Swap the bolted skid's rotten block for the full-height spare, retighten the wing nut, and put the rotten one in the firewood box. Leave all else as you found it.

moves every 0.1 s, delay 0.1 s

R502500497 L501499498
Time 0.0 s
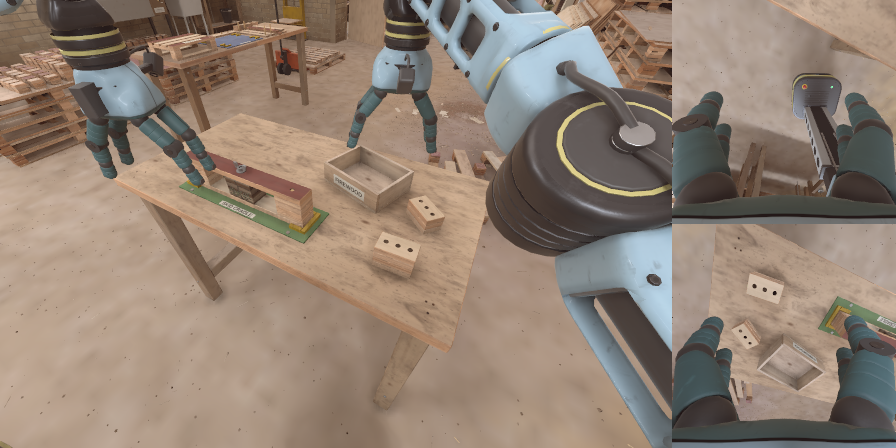C545 R523554359500600500401500512112t519434631i519566631m481566631r481434631e542527290 L435554335500600500599500488112t519566631i519434631m481434631r481566631e393518274

B501502499
B505507498
B511514496
B516521494
B520527491
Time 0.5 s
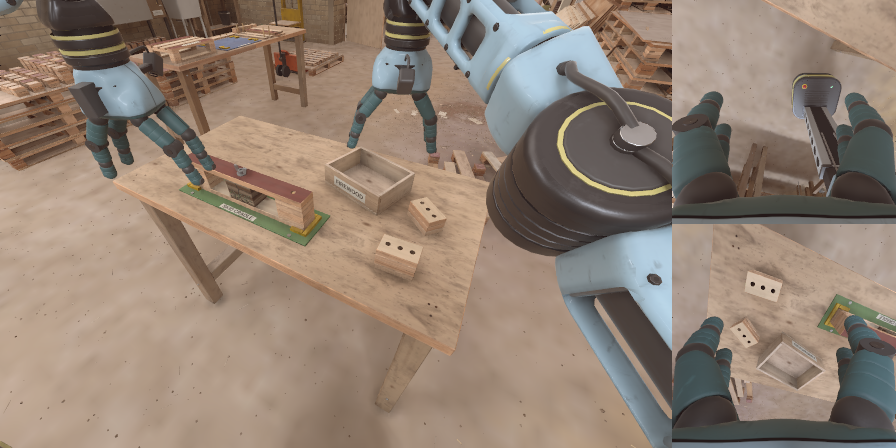C545 R523554359500600500401500512112t519434631i519566631m481566631r481434631e542528290 L435553335500600500599500488112t519566631i519434631m481434631r481566631e393518274

B525533489
L499500499 B529538488
B533543487
B536547485
B539550484
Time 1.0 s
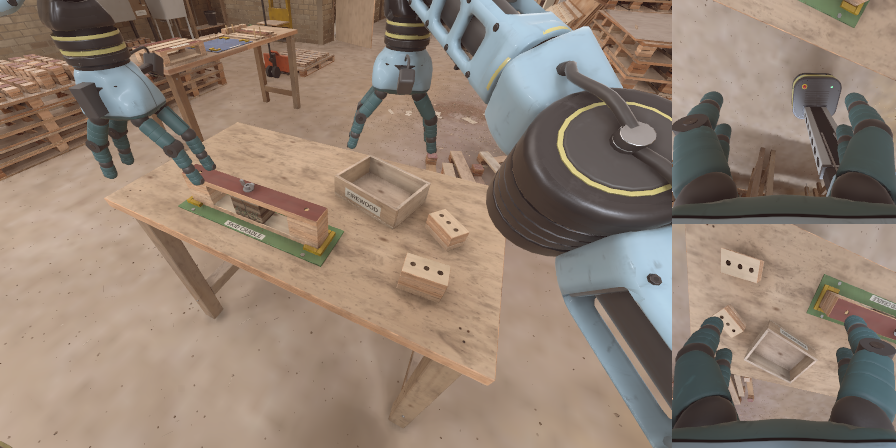C545 R523554359500600500401500512112t519434631i519566631m481566631r481434631e544528289 L435554335500600500599500488112t519566631i519434631m481434631r481566631e394518272

B540552483
B542554483
B542555482
B542555482
B541554483
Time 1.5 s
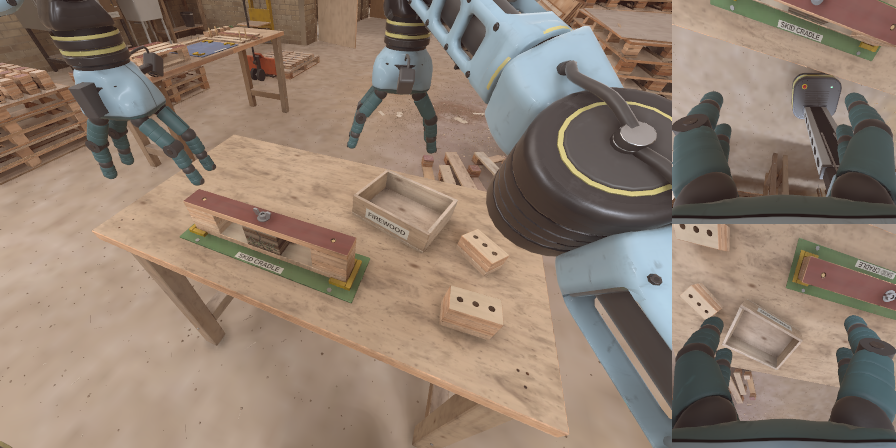C545 R523554359500600500401500512112t519434631i519566631m481566631r481434631e545527288 L435554335501600500599499488112t519566631i519434631m481434631r481566631e395518271

B540552484
B538549484
B535546485
B532542487
B528537489
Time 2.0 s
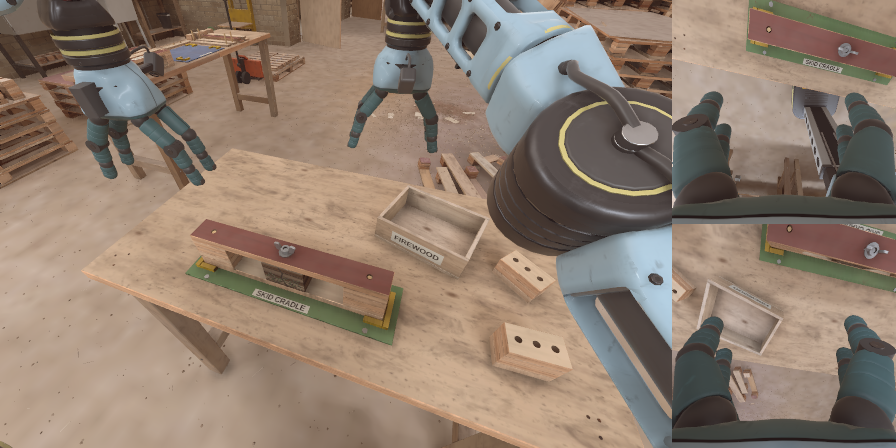C545 R523554359500600500401500512112t519434631i519566631m481566631r481434631e545527288 L435554335501600500599499488112t519566631i519434631m481434631r481566631e395518271

B524531490
B519525492
B515519494
B510513496
hold
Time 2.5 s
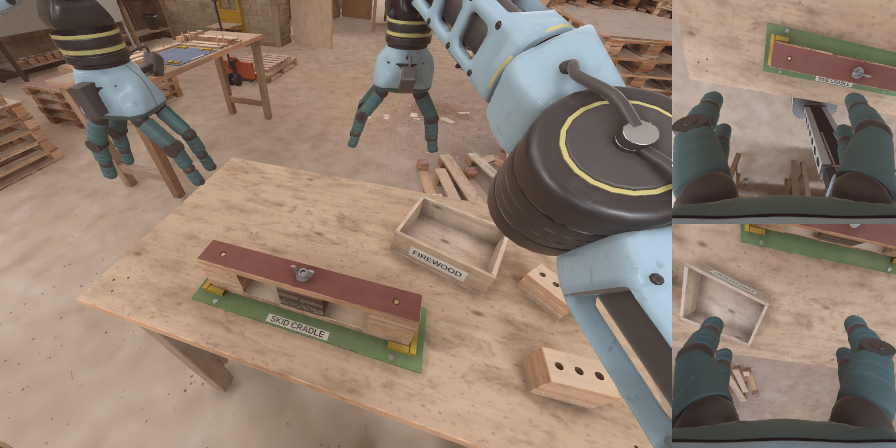C545 R523554359500600500401500512112t519434631i519566631m481566631r481434631e543527289 L435554335501600500599499488112t519566631i519434631m481434631r481566631e394518272

hold
hold
hold
hold
hold
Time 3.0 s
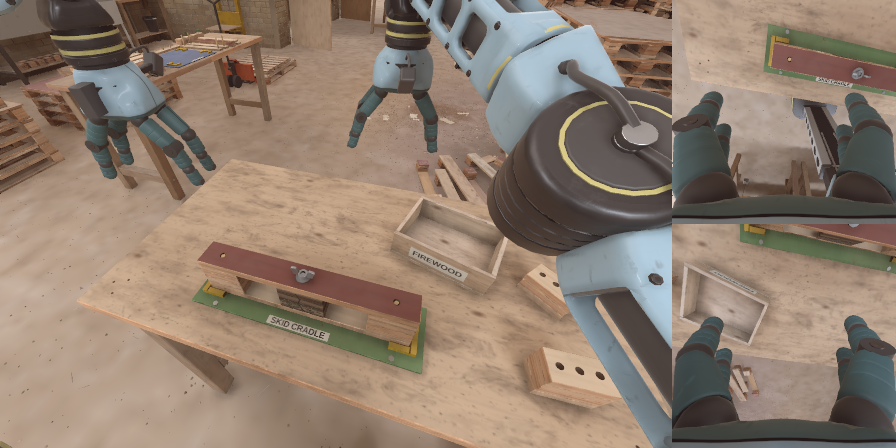C545 R523554359500600500401500512112t519434631i519566631m481566631r481434631e542527290 L435553335500600500599500488112t519566631i519434631m481434631r481566631e392518274

hold
hold
hold
hold
hold
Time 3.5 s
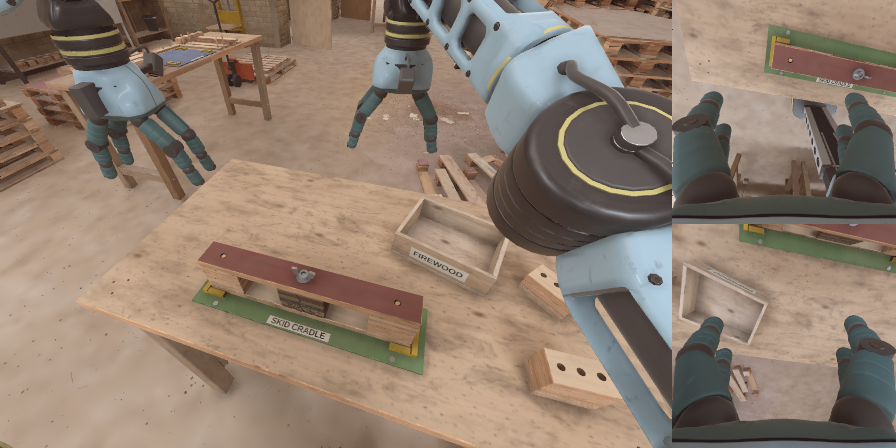C545 R523554359500600500401500512112t519434631i519566631m481566631r481434631e542527290 L435554335501600500599499488112t519566631i519434631m481434631r481566631e393518274

hold
R505504495500496500500t500509500i500491500m500491500r500509500e536493504 L507504498500506500500t500490500i500510500m500510500r500490500
R509507489500492500500t500512500i500488500m500488500r500512500 L513508496500512500500t500488500i500512500m500512500r500488500
R514511482500487500500t500511500i500489500m500489500r500511500 L520512495500519500500t500489500i500511500m500511500r500489500
R522519472500479501500t500504500i500496500m500496500r500504500 L533520493500531500500t500489500i500511500m500511500r500489500
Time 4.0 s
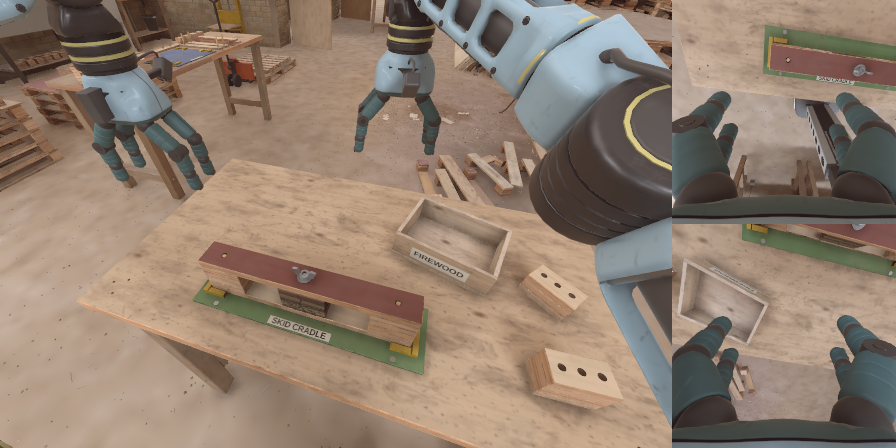C545 R524556358501600500400501506096t519444631i519557632m481557632r481443632e551525291 L437555335501600500598499480096t519556631i519443631m481443631r481557631e394518274

R528526462500470501500t500506500i500490501m500490501r500510501 L544530491500544500500t500489500i500511500m500511500r500489500
R534533454500463501500t500504500i500497500m500497500r500503500e582505483 L553538489500555500500t500489500i500511500m500511500r500489500e515501521
R538537450499459501500i500497499m500497499r500503499 L559542488500561500500t500489500i500511500m500511500r500489500e520500524
R540539448499456501500t500507500i500490500m500490500r500510500 L563544487500564499500t500489500i500511500m500511500r500489500e525501528
R541540447499455500500t500500499i500501500m500501500r500499500 L564545486500565499500t500489500i500511500m500511500r500489500e530504532
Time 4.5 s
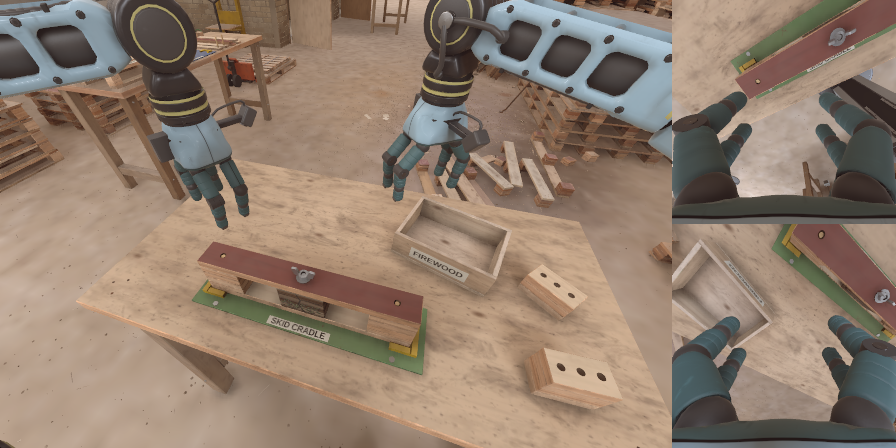C545 R536568342500600501408501461083t519450631i519550632m481550632r481450632e584525286 L456569332499600500563500423064t519539631i519458632m481458632r481542631e397519281

R540540448499455500500t500498500i500502500m500502500r500498500 L562545487500564499500t500488500i500511500m500511500r500489500e533507533
R539539449499456500500 L558545488500561499500t500488500i500512500m500512500r500488500e535510533
R537537452498458500500i500502499m500502499r500498499 L548543489500551499500t500494500i500512500m500512500r500488500e532512528
R533533456499462499500 L537541491500538499500t500495499i500506499m500506499r500494499e526513523
R526526465499470499500 L523537494500524499500t500498499i500503499m500503499r500497499e518513517
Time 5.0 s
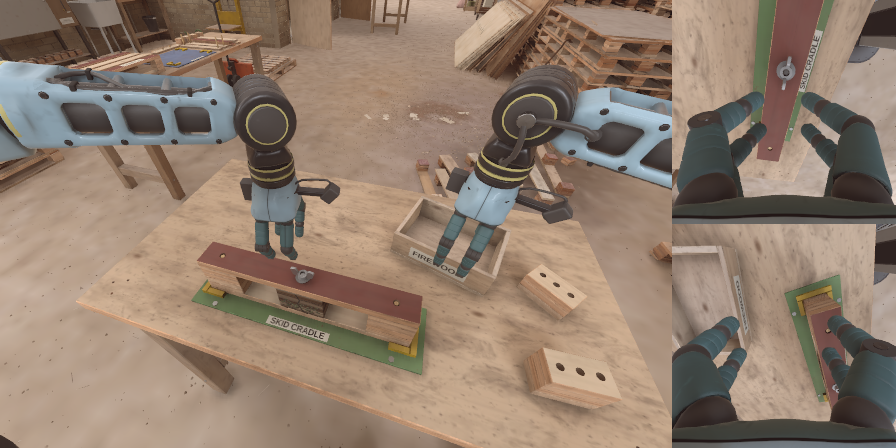C545 R552584322499600501448501415084t519450631i519550631m481550631r481450631e608534273 L479588328499600500484500401033t519524631i519475632m481475632r481525632e410521294

R518519474499478499500 L512531497500513499500t500494499i500506498m500506498r500494498
R510511485499487500500 L504521498t500499500i500503500m500503500r500497500
Lt500497500i500507499m500507499r500493499
Lt500501501i500499501m500499501r500501501
R500500498 Li500499501m500499501r500501501
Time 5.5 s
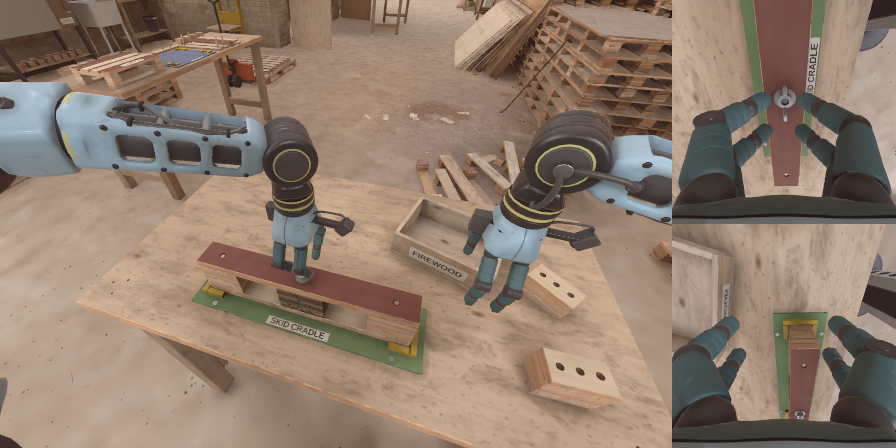C545 R559590314499600500471500404084t519450631i519550631m481550631r481450631e617539264 L484598327499600500468500405022t519519631i519481630m481481630r481519630e415525299

hold
Lt500501500i500499500m500499500
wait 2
L499499499
R499499498
L499499498
hold
R500499499
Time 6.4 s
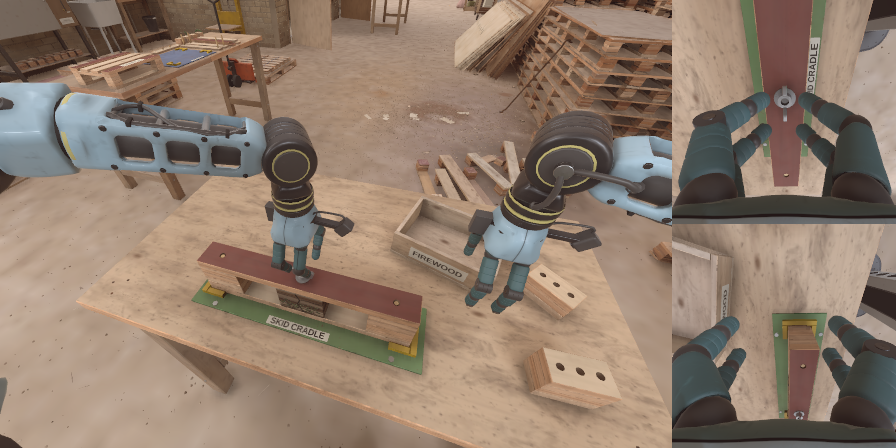C545 R559590314499600500471500404084t519450631i519550631m481550631r481450631e617539264 L484598327500600500468500405026t519521631i519479631m481479631r481521631e415525299

hold
hold
L498508499500499500500t500494500i500505500m500505500r500494500
L497516500500497500500
L497522500t500494500i500505500m500505500r500494500
L498521499t500494500i500505500m500505500r500494500
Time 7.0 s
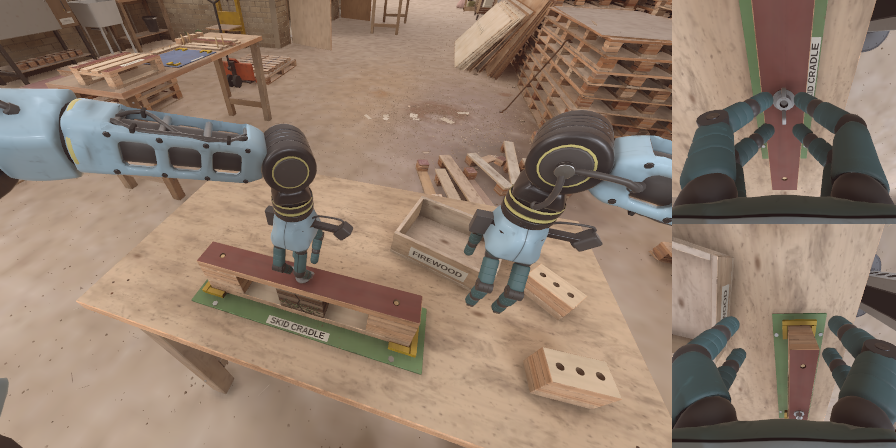C545 R559590314499600500471500404084t519450631i519550631m481550631r481450631e617539264 L483601327499600500470500405017t519516631i519483631m481483631r481516631e415526299

L499516499t500494500i500505500m500505500r500494500
Lt500494500i500505500m500505500r500494500
L500504499t500494500i500505500m500505500r500494500
Lt500498500i500505500m500505500r500494500
Lt500500499i500505500m500505500r500499499
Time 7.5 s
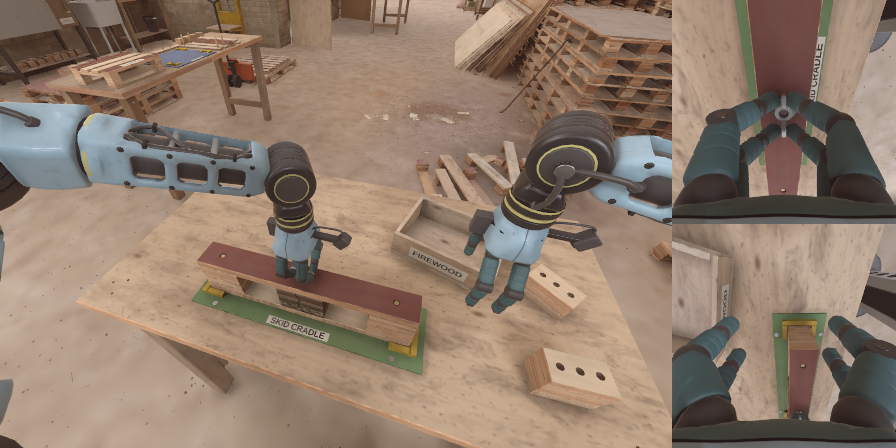C545 R559590314499600500471500404084t519450631i519550631m481550631r481450631e617539264 L483606327500600500471500404003t519509632i519489631m481489631r481509632e415528301

L500501500500498500500t500494498i500505498m500505498r500493497
L499501499500489500500t500485493i500517491m500517491r500480489e502498500
L499500499500477500500t500478488i500527482m500527482r500469480
L499500499501462500500t500476486i500530479m500531479r500467477
L500499500501451500500r500468478e504492498
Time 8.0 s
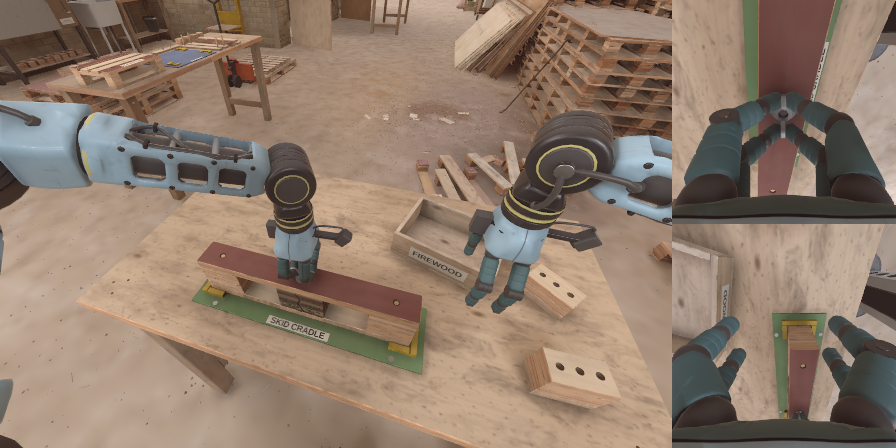C545 R559590314499600500471500404084t519450631i519550631m481550631r481450631e617540264 L483606327499600500486500401000t519507631i519492630m481492631r481507631e415528301

L499499500501445499500
L499499500501442499500t500478487e505489497
L499499500501441500500
L499499500500444500500
L499499500500460500500
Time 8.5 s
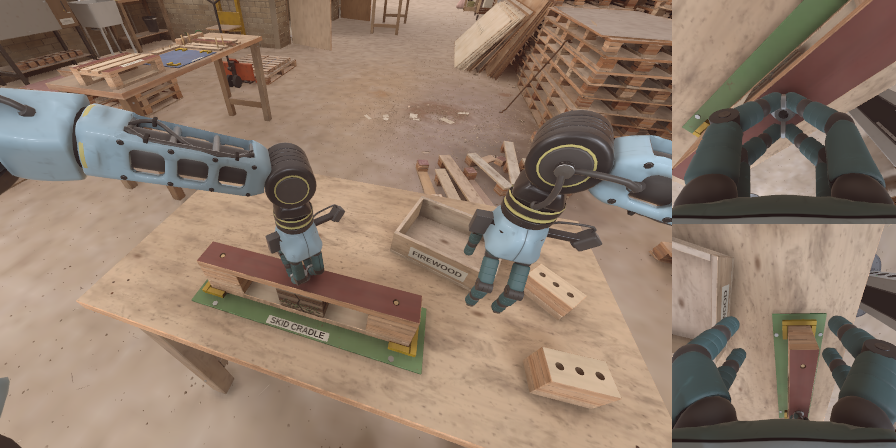C545 R559590314499600500471500404084t519450631i519550631m481550631r481450631e617540264 L483606327500600500561500421000t519507631i519492630m481492630r481507631e417524300

L499499500500478500500
hold
hold
hold
hold
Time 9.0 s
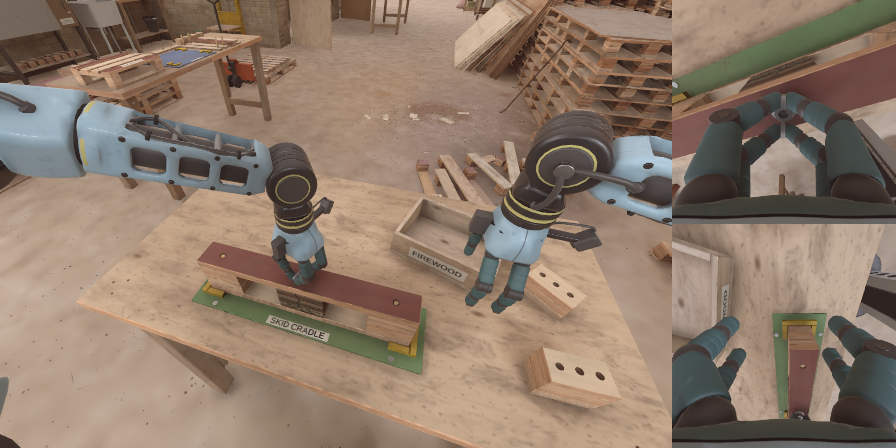C545 R559590314499600500471500404084t519450631i519550631m481550631r481450631e617540264 L483606327500600499580500440000t519507631i519492630m481492630r481507631e418523300

Lt500508500i500495499m500501500r500504499
Lt500515502i500492501m500501500r500508501
Lt500523505i500487504m500501500r500513504
Lt500524504i500487504m500501500r500513504
Lt500520501i500486503r500514503
Lt500516498i500486502r500514502
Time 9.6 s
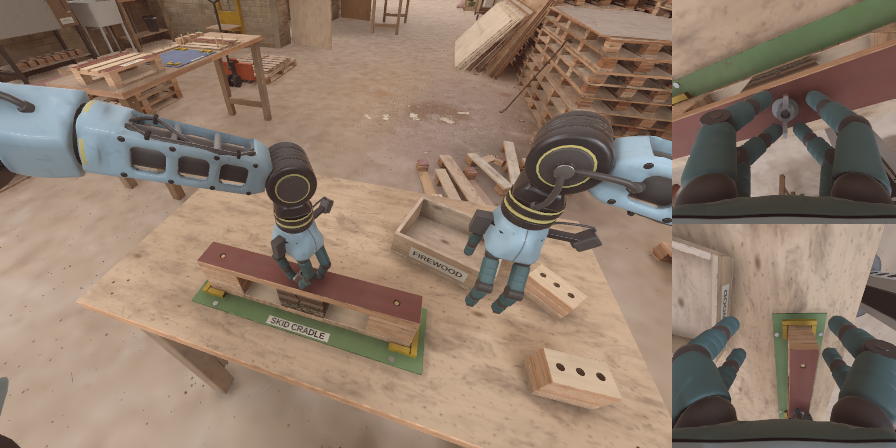C545 R559590314499600500471500404084t519450631i519550631m481550631r481450631e617539264 L483606327500600500580500440036t519533635i519480633m481491631r481520634e418523299

Lt500514497i500486501r500514501
Lt500512497i500486501r500514501
Li500486500m500501499r500514500
Li500486499r500514499
Li500486498r500514498
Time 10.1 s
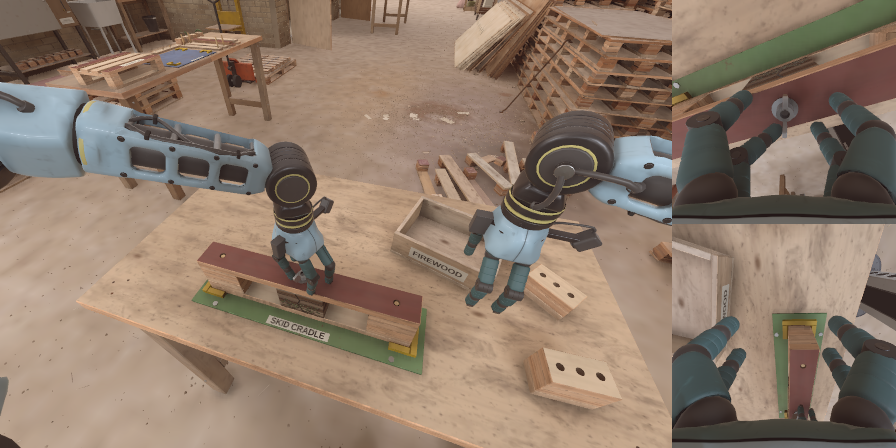C545 R559590314499600500471500404084t519450631i519550631m481550631r481450631e617539264 L483606327500600500580500440076t519551631i519459635m481491631r481540636e418523299

Li500486498r500514498
Li500488498r500514497
Li500491498r500511497
L505499493501503500500i500493499
L514499481501509500500i500494499r500504499e510495501
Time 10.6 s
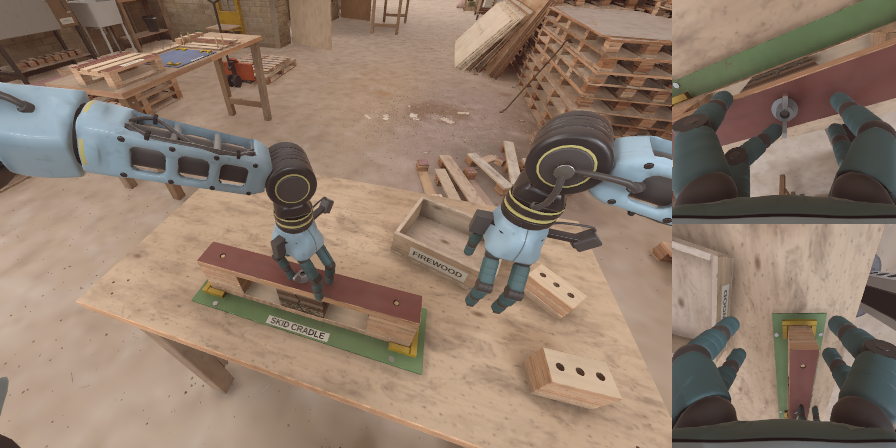C545 R559590314499600500471500404084t519450631i519550631m481550631r481450631e617539264 L483606327500600500580500440094t519552631i519442632m481491631r481559632e418523299

L523498478500515500500i500495499e517495504
L528499485500518500500i500496499e522499507
L527499499500518500500i500497499e522504509
L522499514500518499500e520508510
L513500523500517499500
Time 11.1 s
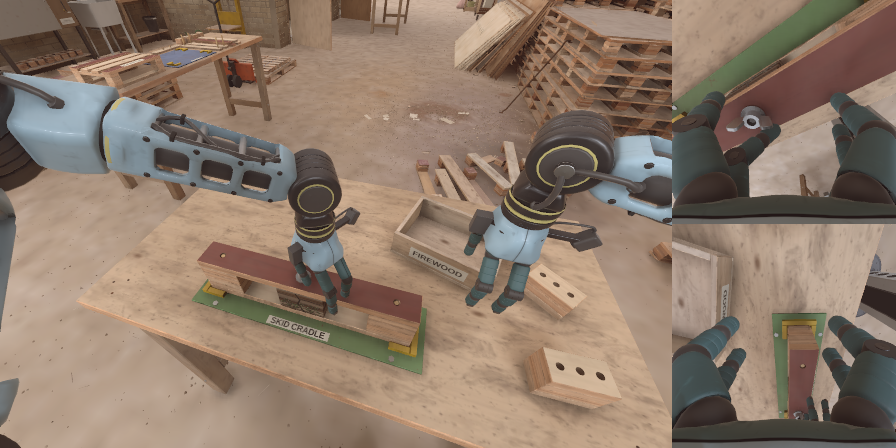C545 R559590314499600500471500404084t519450631i519550631m481550631r481450631e617539264 L492606322499600500565501424100t519552631i519436631m481489631r481562632e424522301

L503500528500517499500
L492500526500517500500
L483500520500517500500
L477500510500517500500
L472500498500517500500
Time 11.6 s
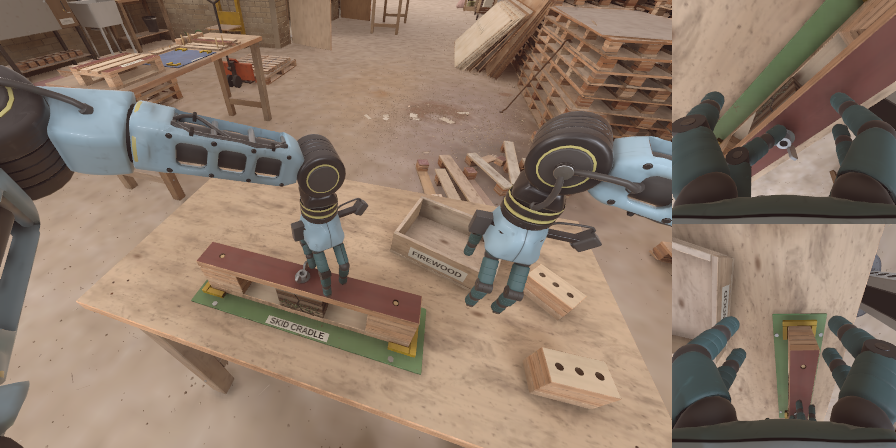C545 R559590314499600500471500404084t519450631i519550631m481550631r481450631e617540264 L492606332500600500545500410100t519552631i519435631m481495629r481562632e426526304

L472499486500517500500
L475499475500517500500
L482499468500516500500e479496489
L491500465500516500500e487495491
L502500467500516500500
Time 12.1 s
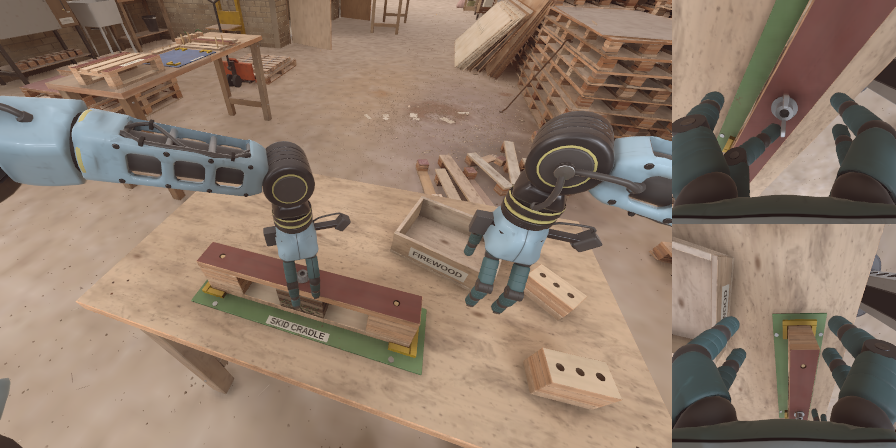C545 R559590314499600500471500404084t519450631i519550631m481550631r481450631e617539264 L483606325500600501521501402100t519552631i519435631m481489631r481562632e415526300

L513499473499516500500
L521499483499517500500
L526499495499517500500
L527499506500517500500
L524499515500516500500
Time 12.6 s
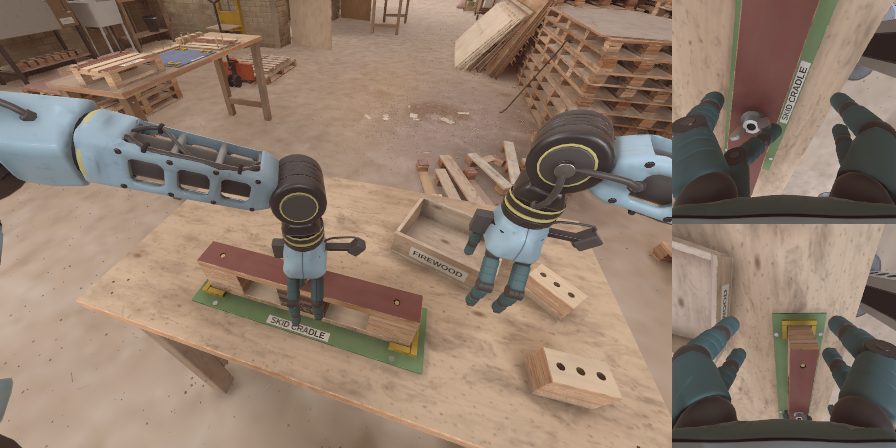C545 R559590314499600500471500404084t519450631i519550631m481550631r481450631e617539264 L489605318500600500497500400100t519552631i519435631m481491630r481562632e418525300

L516500522500517500500
L506500525500517500500
L494500524500517500500e498505502
L482500518500517499500
L472500510500516499500
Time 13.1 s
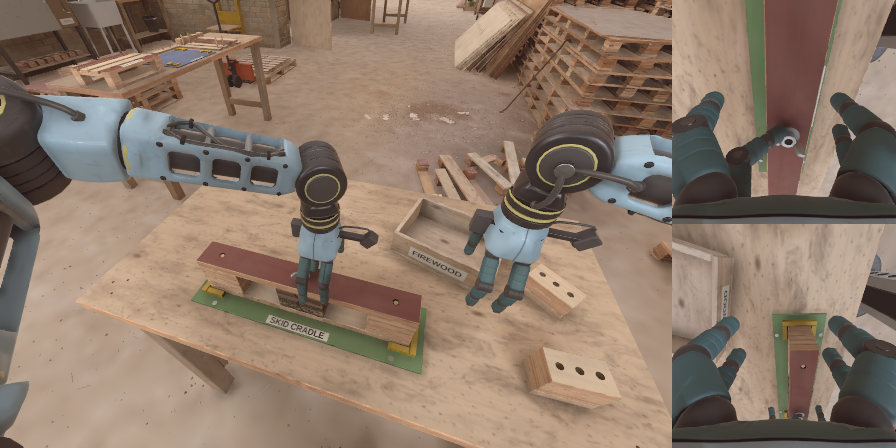C545 R559590314499600500471500404084t519450631i519550631m481550631r481450631e616539264 L493605327499600500473499404100t519552631i519435631m481495629r481562632e423528304

L466500499500516500500
L466499490501516500500
L469499481500517500500
L477499475500517500500
L487500471500517500500
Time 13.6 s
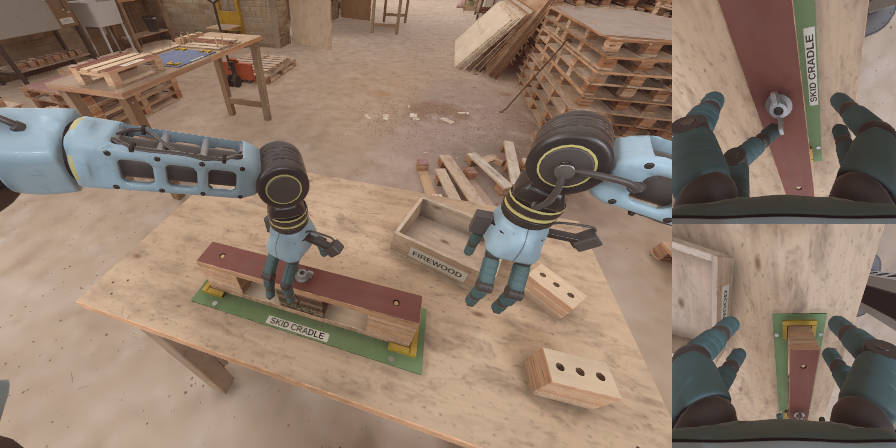C545 R559590314499600500471500404084t519450631i519550631m481550631r481450631e617539264 L481605325501600500451501413101t519552631i519435631m481489631r481562632e412529300

L500500472500516501500e497496497
L513499476499516501500
L523499484499516501500
L529499492499517500500
L528500502500517500500
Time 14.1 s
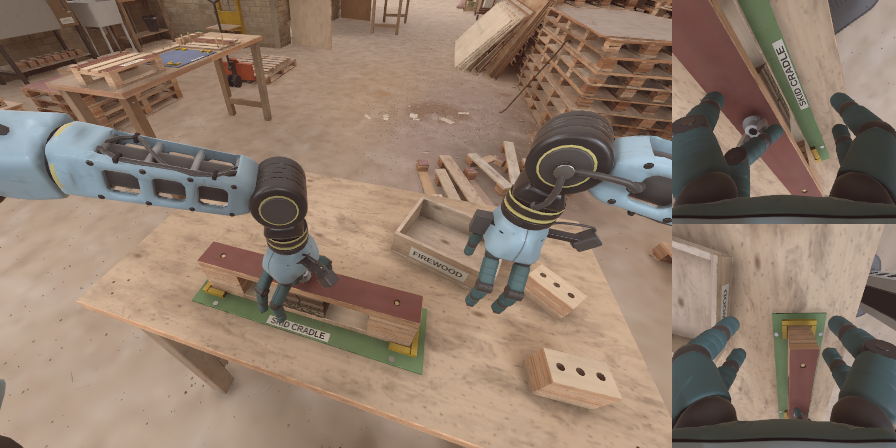C545 R559590314499600500471500404084t519450631i519550631m481550631r481450631e617539264 L483605316500600500432500427101t519552631i519435631m481493630r481562632e411528299

L524500512500517500500
L515500519500517500500
L504499524500517499500
L491500524500516499500e495505500
L478499522500516499500e486505496
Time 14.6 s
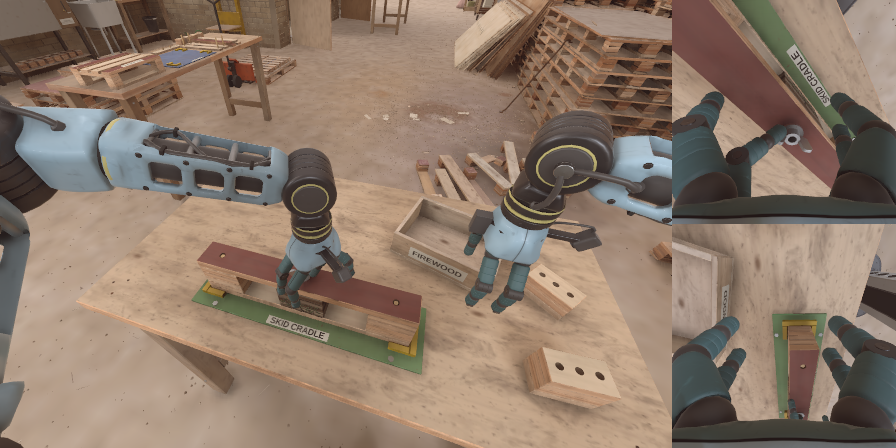C545 R559590314499600500471500404084t519450631i519550631m481550631r481450631e617540264 L490605322500600500416500446101t519552631i519435631m481495629r481562632e419530303

L470499516500516500500e478504492
L465500509500517500500e473505489
L465500499500517500500
L469500489500517500500
L478499480500516500500
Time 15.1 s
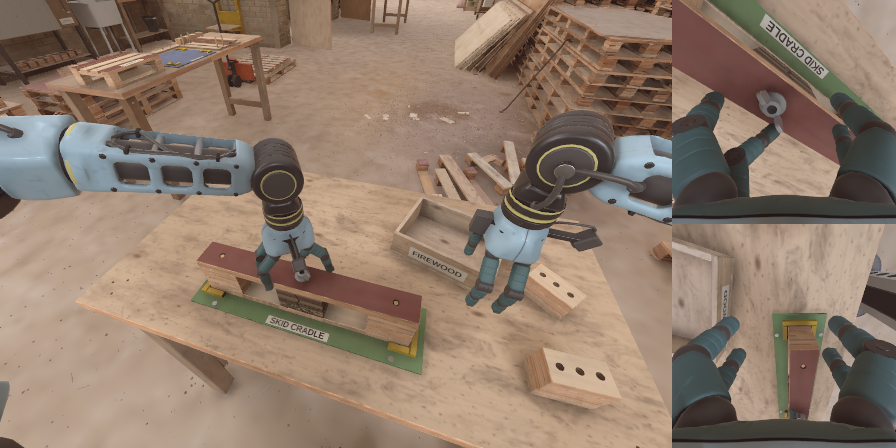C545 R559590314499600500471500404084t519450631i519550631m481550631r481450631e617539264 L478605326501600500405500468101t519552631i519435631m481489631r481562632e410532299

L490499474500516501500
L503499472500516501500
L515499474500517500500
L522500480500517500500
L527500489500517500500
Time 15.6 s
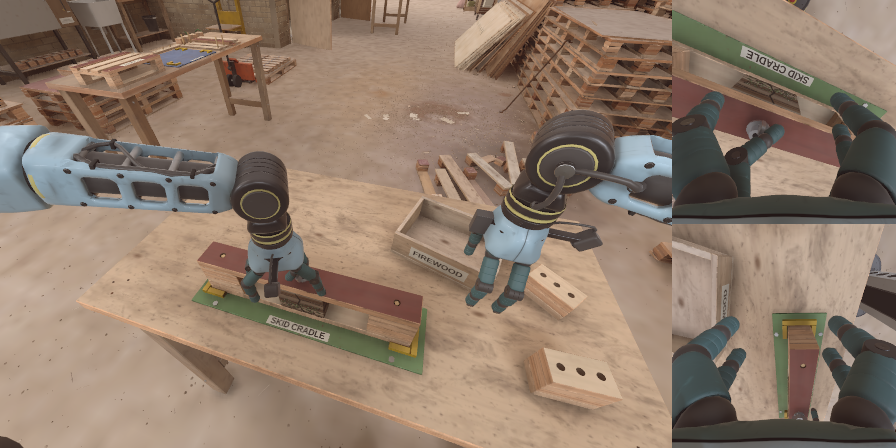C545 R559590314499600500471500404084t519450631i519550631m481550631r481450631e617539264 L477605317500600500400500491101t519552631i519435631m481494629r481562632e405532297

L526500500500517500500e525497513
L522500511500517500500e524499512
L513499521500517500500e517502509
L503499529500516500500e508505506
L494500529500516499500e500506502
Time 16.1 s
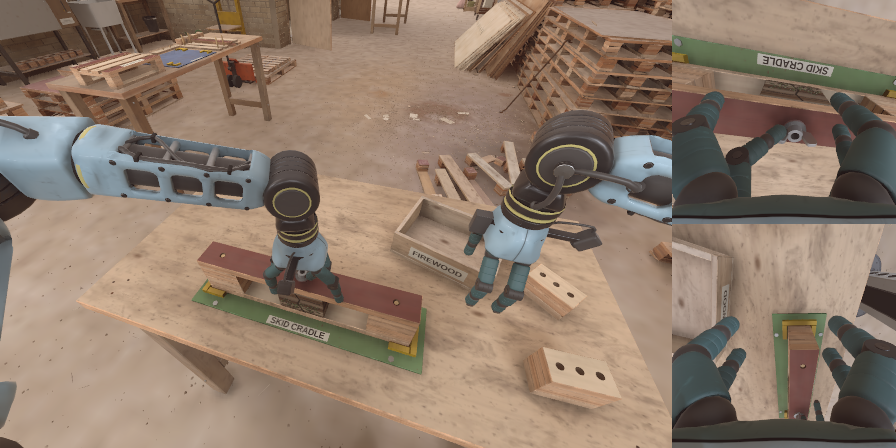C545 R559590314499600500471500404084t519450631i519550631m481550631r481450631e617539264 L486605320500600500401500516101t519552631i519435631m481495629r481562632e413532301

L488500525500515499500
L488501515500510500500
L494500504500504500500
L499500497501499500500
hold
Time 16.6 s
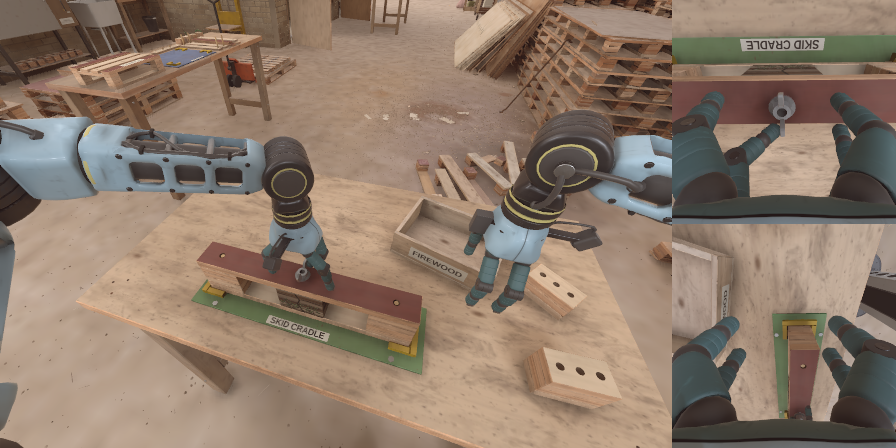C545 R559590314499600500471500404084t519450631i519550631m481550631r481450631e617539264 L483605327500600499405501531101t519552631i519435631m481490631r481562632e413534301

hold
hold
hold
Lt500492500i500502500r500499499
Lt500476500i500507502r500491502
Lt500480502i500514504r500486504
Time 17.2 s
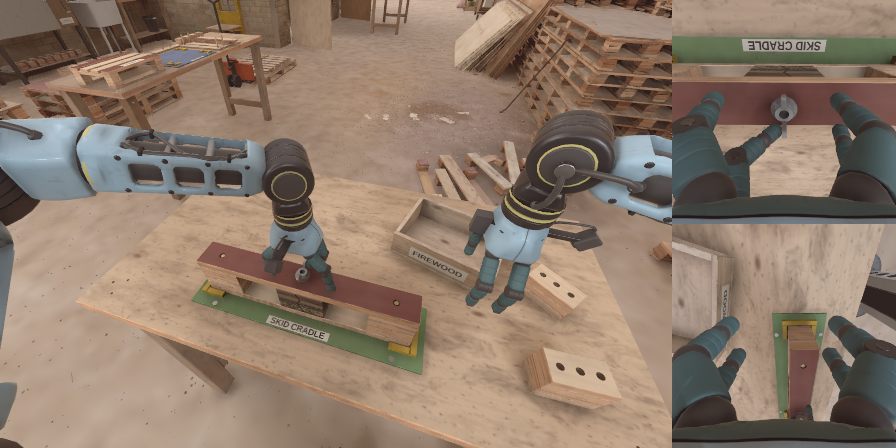C545 R559590314499600500471500404084t519450631i519550631m481550631r481450631e617539264 L483605327500600500404500529098t519550631i519435631m481491631r481561632e413533301

Lt500485502i500514504r500486503
Lt500486501i500514503r500486502
Lt500485499i500514502r500486501
Lt500484498i500514501r500486501
Lt500487498i500514501r500486500
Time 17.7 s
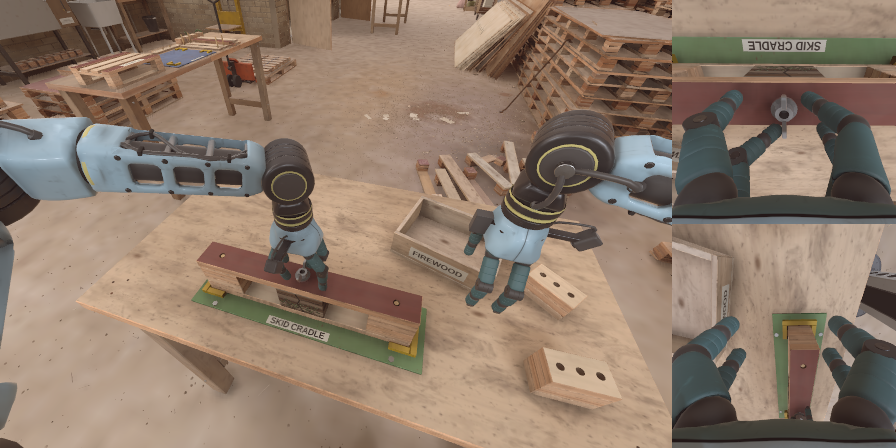C545 R559590314499600500471500404084t519450631i519550631m481550631r481450631e617539264 L483605327500600500404500529051t519521633i519454635m481491631r481543635e413533301

Li500514500r500486499
Li500514499r500486498
Li500514499r500486498
Lt500497499i500514498r500487497
Li500514497r500488497
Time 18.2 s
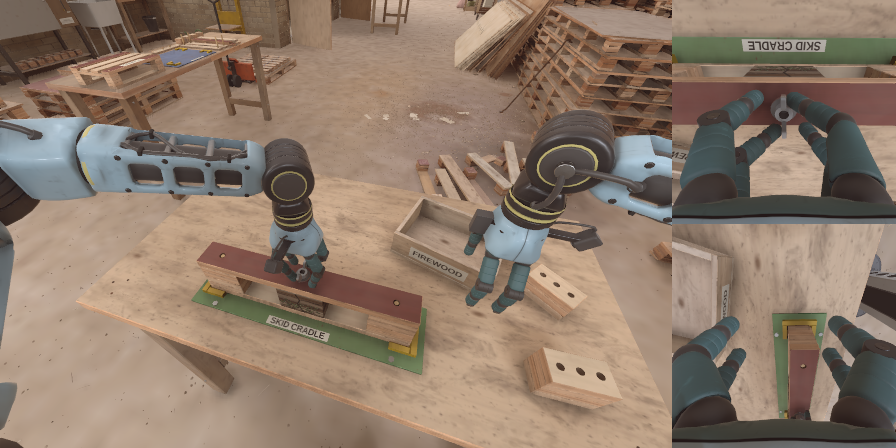C545 R559590314499600500471500404084t519450631i519550631m481550631r481450631e617539264 L483605327500600500404500529018t519509631i519474636m481491631r481522634e413533301

Lt500496499i500513497r500490498
L500500499500499500500t500499500i500514497m500499501r500491499
L500500499500497500500m500499500r500493499
L500499500500491500500t500498500i500505498m500501500r500497499
L499499500500480500500t500489495i500516492m500514494r500486493
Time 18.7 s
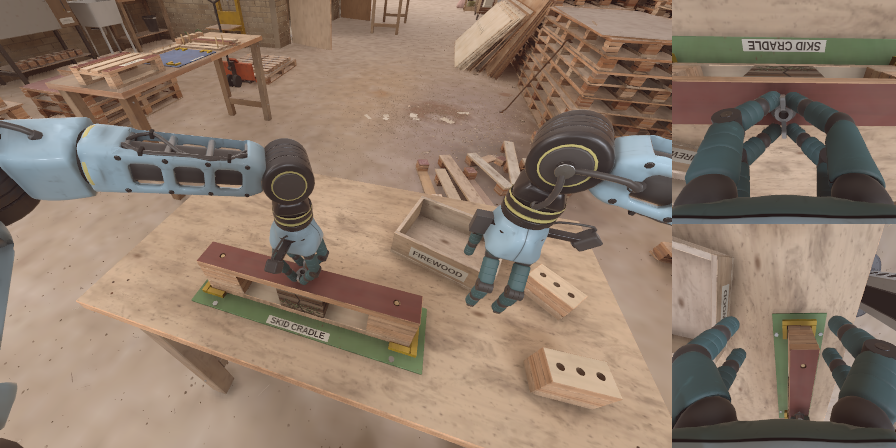C545 R559590314499600500471500404084t519450631i519550631m481550631r481450631e617539264 L483605327500600500404500528002t519508632i519490633m481490631r481509632e413533301

L499499500500467500500t500481489i500527483m500526485r500475484
L500498499500454500500t500476485i500534476m500532478r500469478e502494499
L500497499500446500500r500470480
L500497499500441500500i500533477m500531479
L500496499500439500500t500478487e505491499
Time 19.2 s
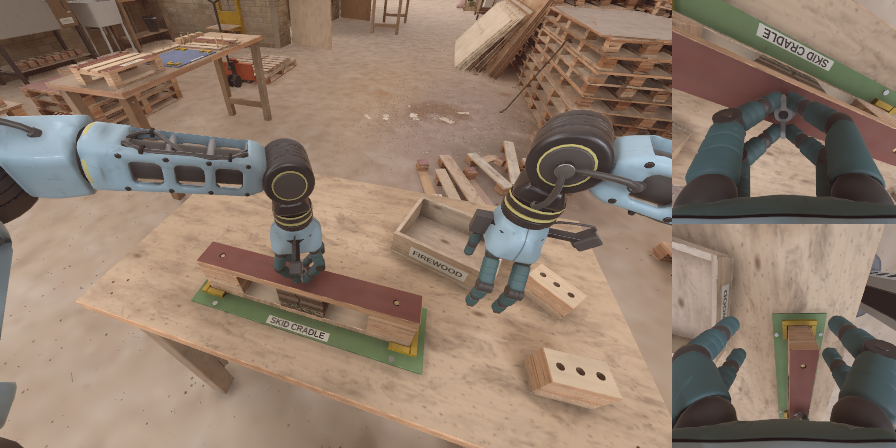C545 R559590314499600500471500404084t519450631i519550631m481550631r481450631e617539264 L483605327500600500402500480000t519507631i519492632m481492630r481507630e413532301

L500496499501439500500r500471480e504489498
L500496500501439500500e504489498
L499496499501439500500e504491498
L499496499500439500500e504491498
L499496499500439500500e504491498
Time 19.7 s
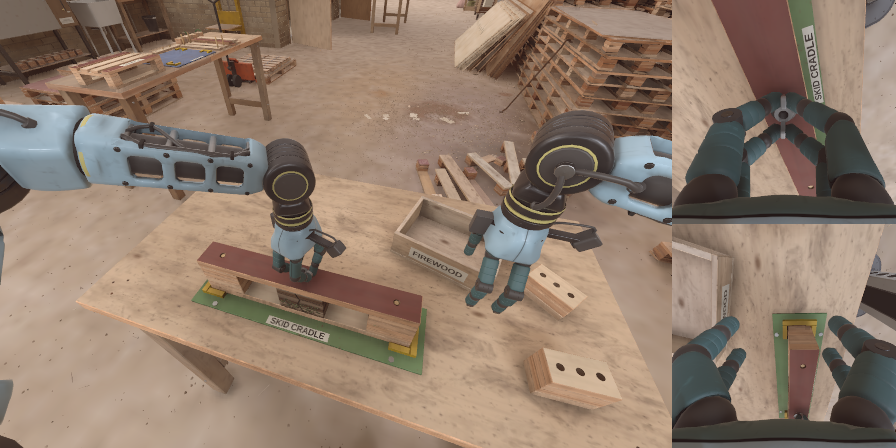C545 R559590314499600500471500404084t519450631i519550631m481550631r481450631e617539264 L483605327500600500452500412000t519507631i519492632m481492630r481507630e414529300

L500496499501439500500e504491498
L499499499501438500500e505491498
L499500499500449500500
L499500499500468500500
hold
